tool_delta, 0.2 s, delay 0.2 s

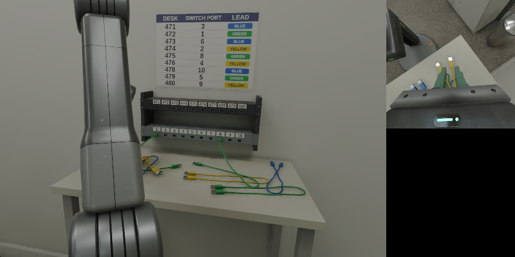R -305 265 742, -30 88 -37, -75 1 66, 20. Base. Camera 1144, 1 22 98, 100 -3 0

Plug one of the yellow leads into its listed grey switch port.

R500501518504499490500 B500500500
